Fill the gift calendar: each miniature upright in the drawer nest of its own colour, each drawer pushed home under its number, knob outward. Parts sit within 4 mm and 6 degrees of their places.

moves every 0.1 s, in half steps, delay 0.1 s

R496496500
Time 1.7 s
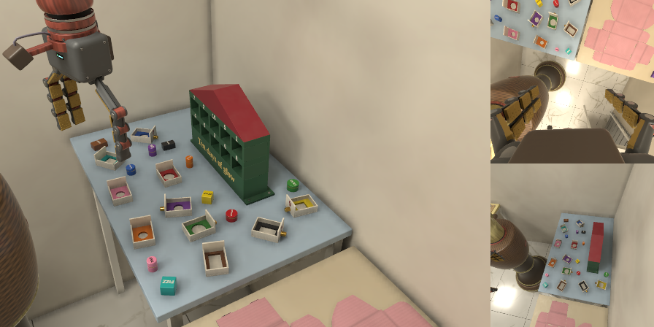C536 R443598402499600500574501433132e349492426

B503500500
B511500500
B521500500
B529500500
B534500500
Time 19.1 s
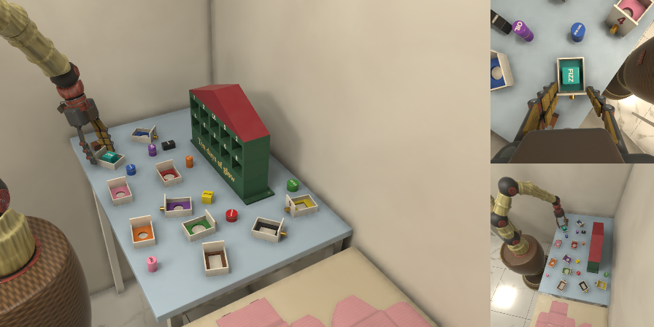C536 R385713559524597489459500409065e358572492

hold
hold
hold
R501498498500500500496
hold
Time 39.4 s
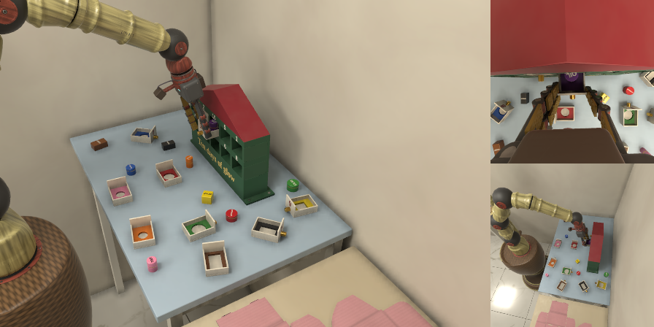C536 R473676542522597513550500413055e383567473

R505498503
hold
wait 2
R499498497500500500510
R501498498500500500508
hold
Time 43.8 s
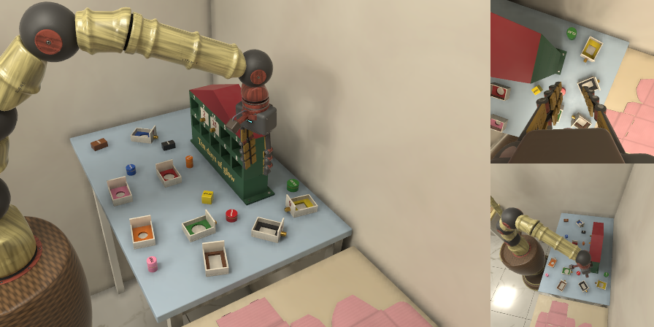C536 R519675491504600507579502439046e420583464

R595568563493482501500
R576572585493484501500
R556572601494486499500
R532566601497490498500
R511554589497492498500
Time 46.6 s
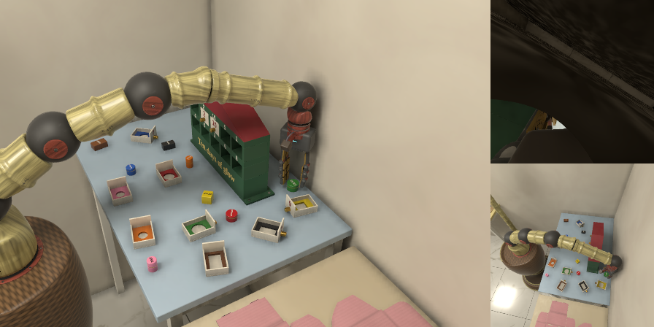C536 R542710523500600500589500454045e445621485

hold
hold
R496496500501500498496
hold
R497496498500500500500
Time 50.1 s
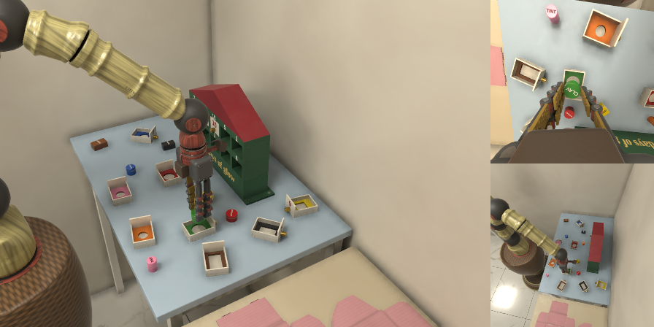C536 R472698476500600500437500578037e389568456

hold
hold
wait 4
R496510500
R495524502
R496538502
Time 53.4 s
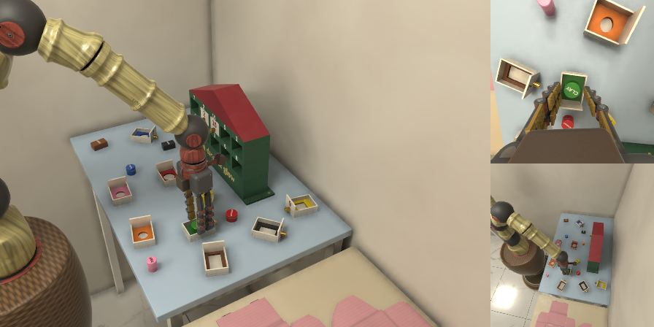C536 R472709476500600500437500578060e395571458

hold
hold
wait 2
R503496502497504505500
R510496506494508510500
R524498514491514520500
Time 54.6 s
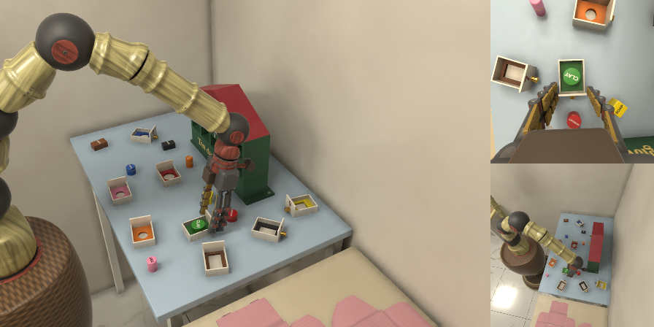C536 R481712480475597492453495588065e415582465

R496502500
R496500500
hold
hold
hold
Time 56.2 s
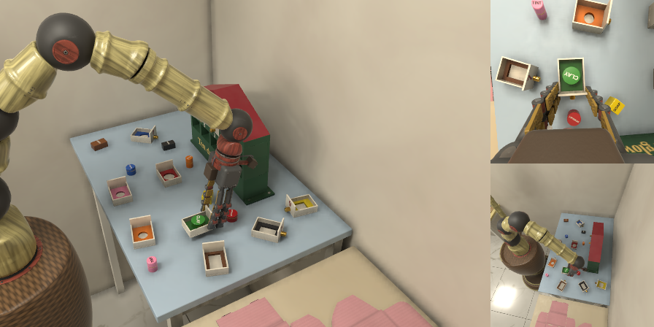C536 R480704480476597491448495586056e411579464

R495410504499436502500
R495410502499420502500
R496412500500412500500
R489422496498408499500
R479438497497408501500
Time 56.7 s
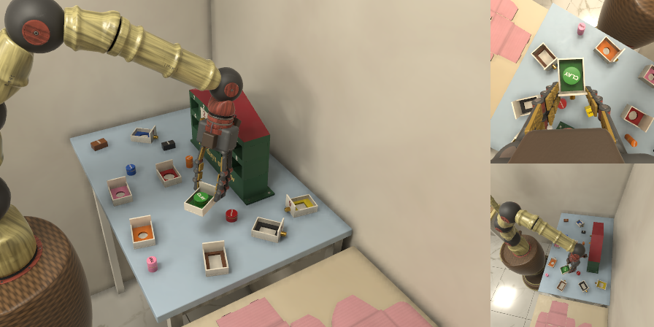C536 R480681481487597478406495534056e396569464

R468462507499408502500
R462482518500410500500
R462494527500410500500
R465496533500410500500
R475496541500408500500
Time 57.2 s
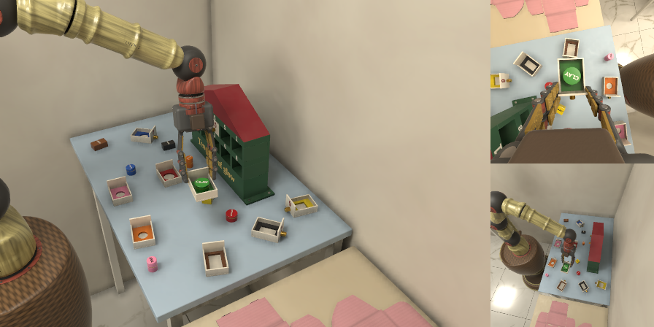C536 R471675485509596475414495450056e378563461

R488496546500408500500
R504496550501410503500
R516496553501410503500
R524498546502408501500
R528498539503410499500
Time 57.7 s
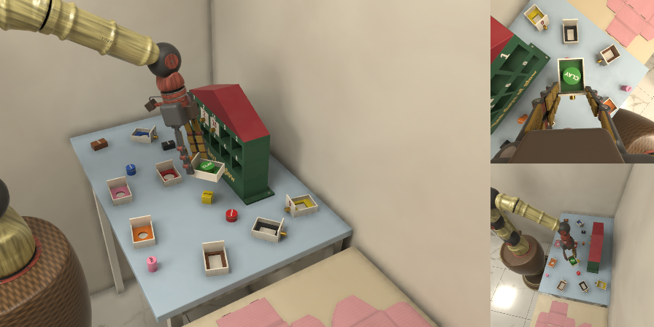C536 R471675497523597488474494404056e373562460

R526496526501418498500
R523494520501428498500
R515494513501448498500
R510496506501468498500
R503496502500484500500
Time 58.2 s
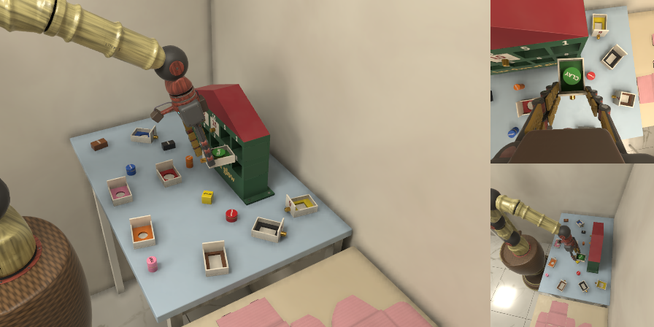C536 R477675505525597506542495410056e375562459

R500496500
hold
hold
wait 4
R498496499
R502494501
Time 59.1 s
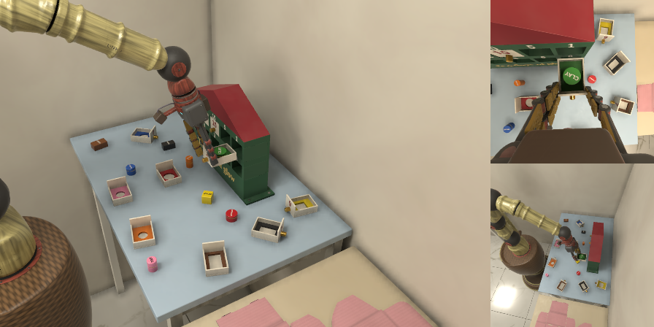C536 R478675505524597508549495413056e376562459

R513494505
R524496511
R535496520
R540498523
R538498522
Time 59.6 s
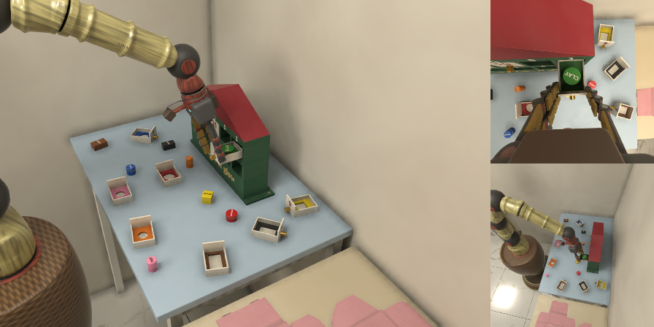C536 R486675509524597508549495413056e383564463

R533500519
R523500513
R512500507
hold
hold
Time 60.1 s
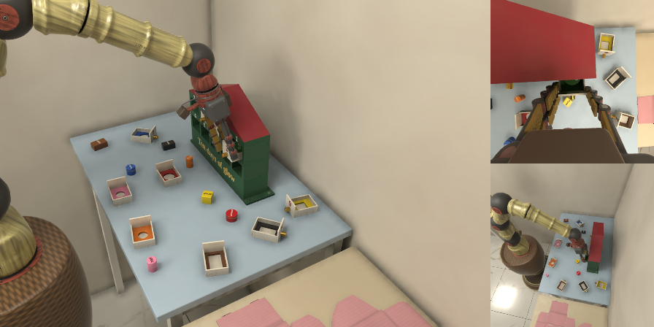C536 R492676512524597508549495413056e388566465

R497496501
hold
hold
hold
R498498499500500500510
R498496499500500500507
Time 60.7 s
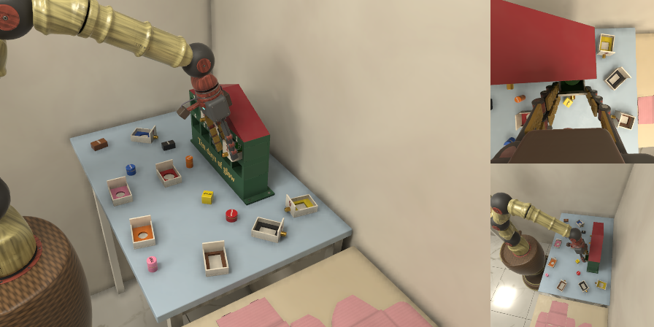C536 R492676512524597508549495413056e388566465

R500496500
hold
hold
R495498497
R486496492
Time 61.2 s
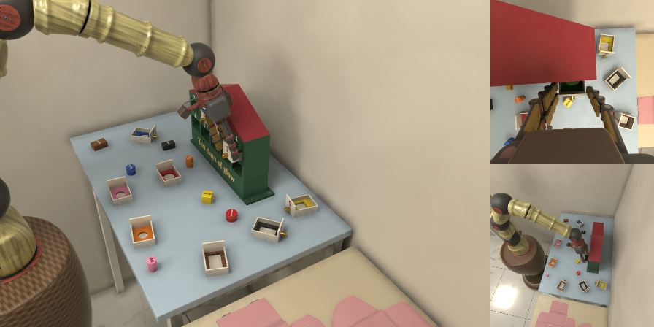C536 R492676512524597508549495413063e388566465

R476494486502500501500
R467492481503500502500
R467492477505498503500
R480494475506498501500
R499496474
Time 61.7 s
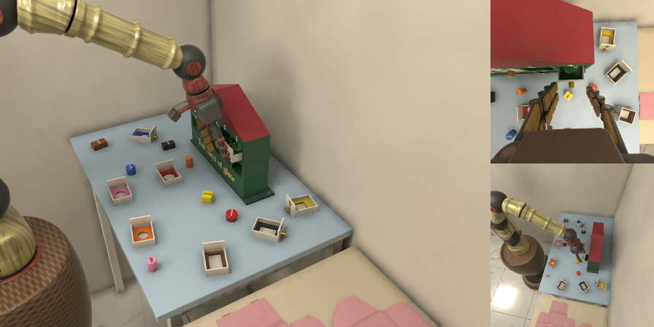C536 R485675507523597512549499413063e382564461

R515496478502500501500
R522498485
R528498500
R529496510
R524496514500500500500
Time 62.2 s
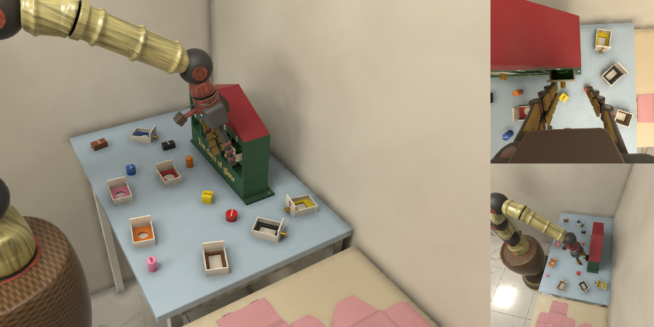C536 R492675506522597513549500413063e387565462

R519496511
R512496507
R507496504
hold
R499496502
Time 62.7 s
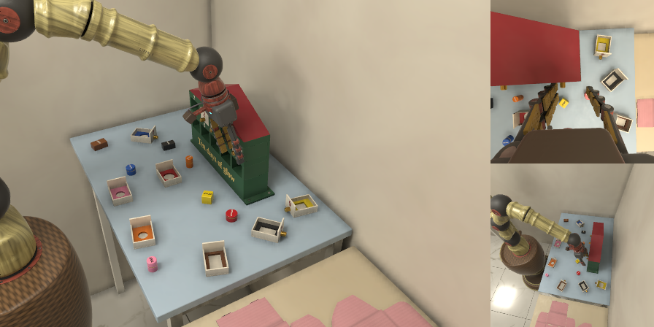C536 R495675508522597513549500413063e390567463

hold
hold
hold
R486498497500500500483
R472502493500504500500
R456516484498512503500
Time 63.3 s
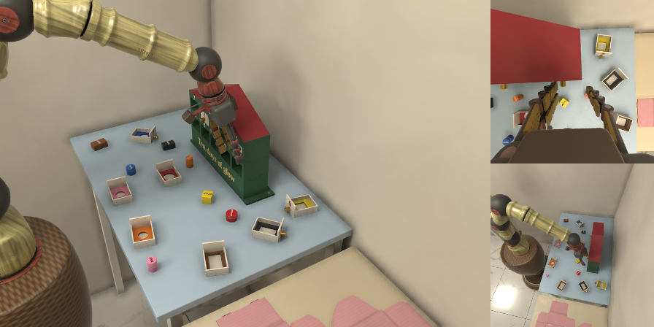C536 R493675507522597512548500412063e388566463

R449532473496522507500
R463550460495536513500
R487562449495548518500
R517570441495558520500
R537568438497560521500
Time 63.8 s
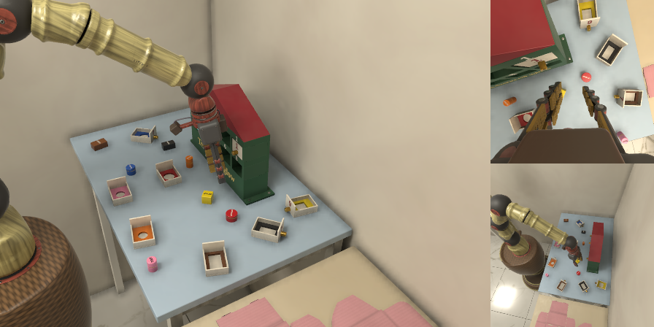C536 R486688498514599503519500402046e389567463

R538558453500552521500
R531546469500542516500
R516528484500526509500
R503514495501514503500
hold
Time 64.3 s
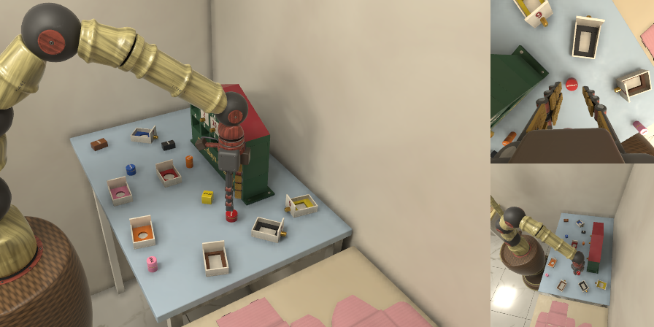C536 R495701488499600500480500402046e409577464

R497498501
hold
hold
hold
hold
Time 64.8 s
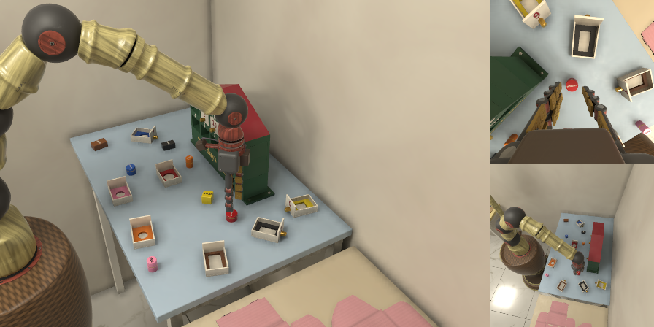C536 R495702489500600500479500402046e409577464

R496506500
R496518500
R497532501
R499538502
R497530501
R497514501500500500484
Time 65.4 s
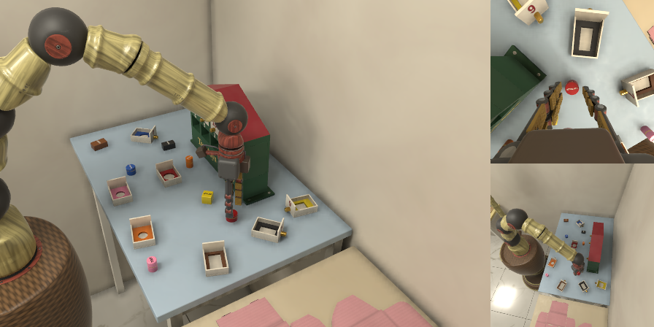C536 R495708489500600500479500402046e412579465

R496502500
R496500500
hold
Re509496505
R498496499
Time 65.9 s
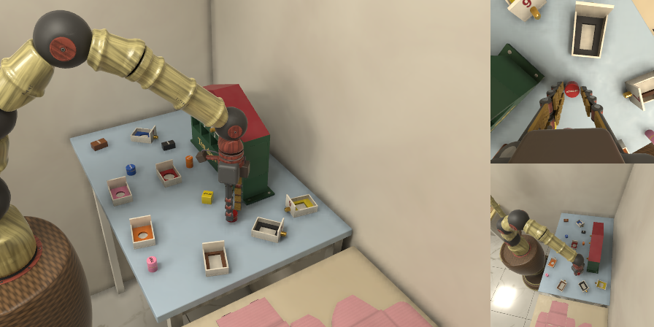C536 R495711489500600500479500402033e413580466

hold
R498496499500500500497
hold
hold
R489484512500504500500
R475468527501510498500
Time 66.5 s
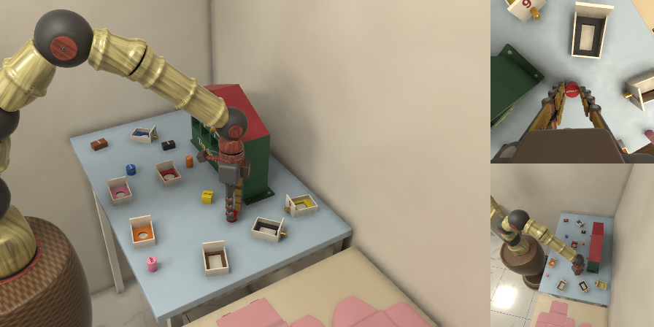C536 R494710490499600500478500402032e412579466

R456448549499520497500
R436438567500528500500
R421450582500538500500
R411472588502548501500
R405488586501554503500
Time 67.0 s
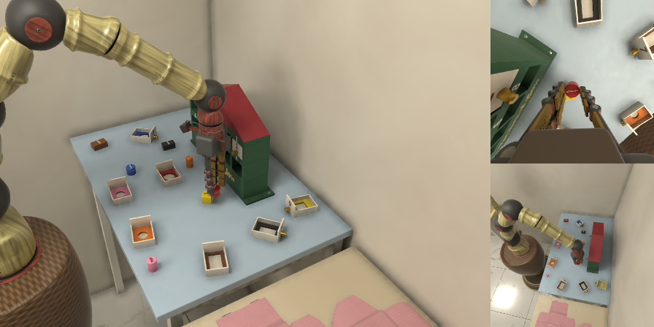C536 R477699508501600500450500413032e397572470

R403494583501556503500
R399496581502554501500
R401498577502548501500
R410498566502538501500
R424498553502530504500
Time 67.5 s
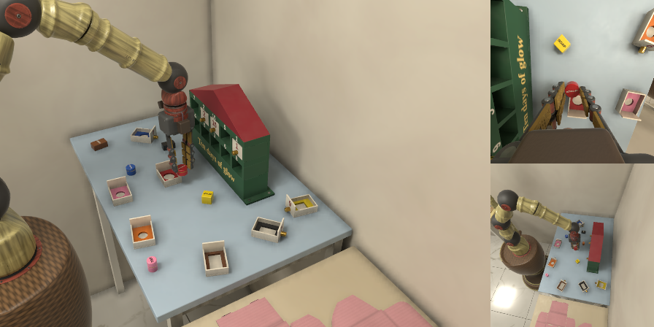C536 R452698529501600499417500444032e385568475

R447500537502518504500
R470500520502510501500
R486500508502504501500
hold
hold
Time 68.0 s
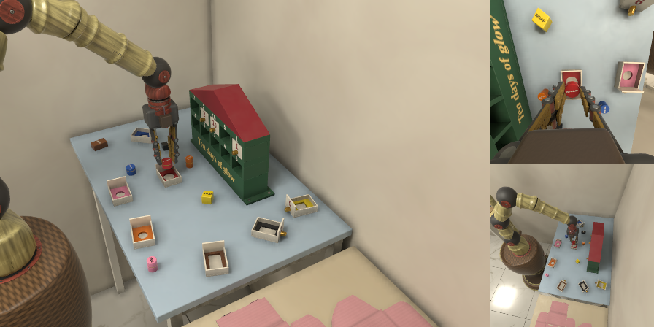C536 R444699535500600500412500452032e382568477

hold
hold
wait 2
R502498497
hold
hold
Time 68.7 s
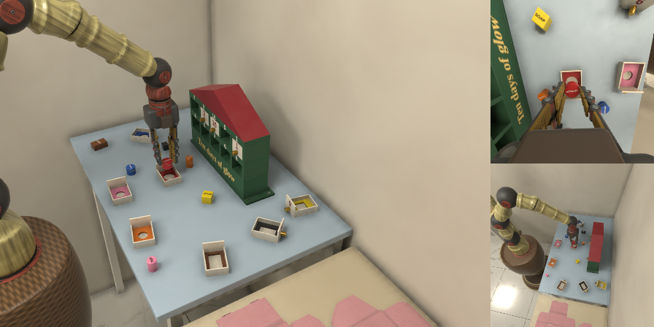C536 R444699535500600500412500452032e382568477

R499496497
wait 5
R499510497
R501522498
R501536498
R501540498
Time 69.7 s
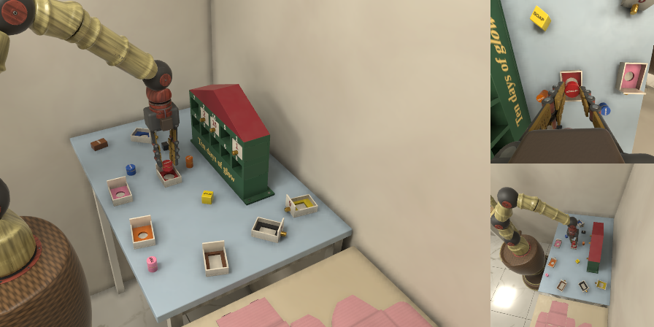C536 R444703535500600500412500452032e384570479

R499532497
R499516497
R499504497
hold
hold
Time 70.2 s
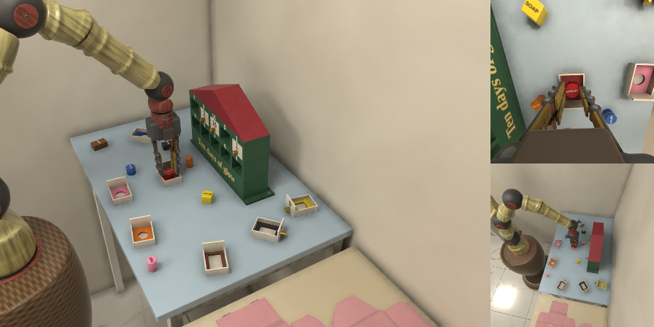C536 R444709535500600500412500452032e386571481

R498498499500502500533
hold
hold
hold
hold
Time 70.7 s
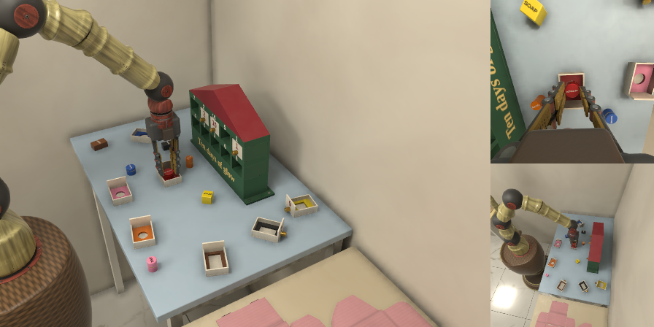C536 R444709535500600500412500453033e386571481

hold
hold
hold
hold
hold
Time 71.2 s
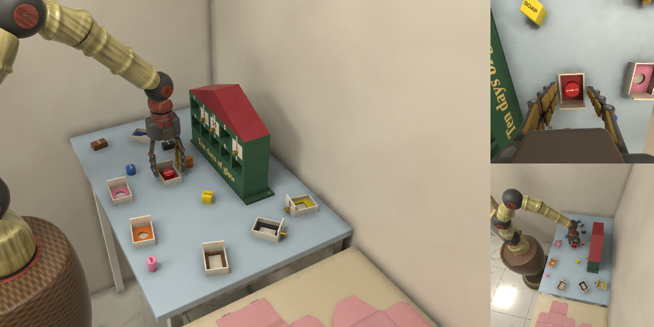C536 R444709535500600500412500453066e386571481

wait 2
R495500504495500497500
R491504516486498492500
R483510530477498487500
R479514537472500484500
R483510530476500486500
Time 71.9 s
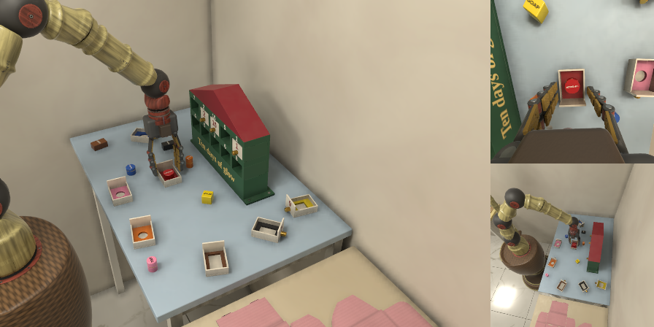C536 R442711539507599488412500453066e385575490

R490504517484500491488
R495500504493500496500
hold
R499500497
hold
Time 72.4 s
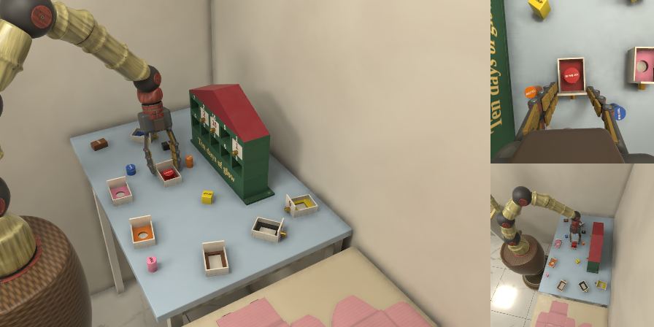C536 R440713543512597477412500453060e385577495

hold
hold
R499498497500500500496
hold
hold
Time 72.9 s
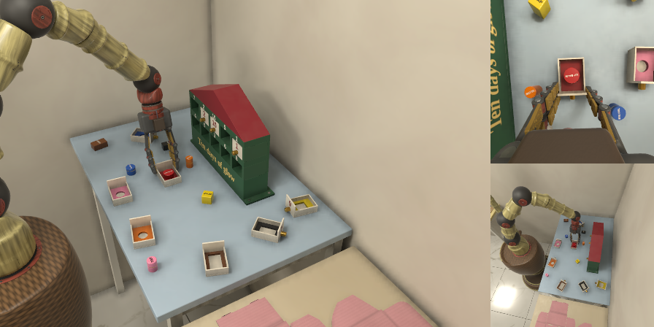C536 R440713543512596477412500453056e385577495

R502490497502490501500
R507480495500478500500
R517462491500462500500
R523446488500446500500
R532434484500430500500
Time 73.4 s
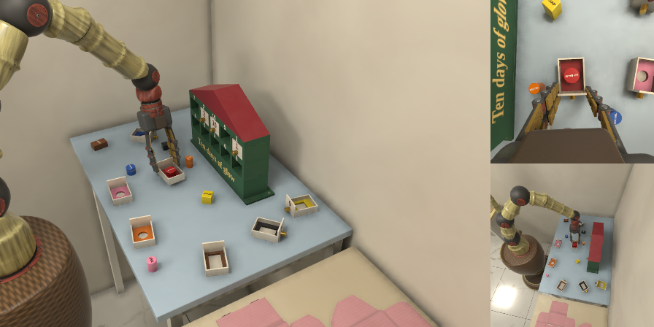C536 R442708543517597480424500435055e382573489

R539432481501420498500
R544440479498416499500
R550452478498416499500
R548468481498418499500
R539480483498420499500
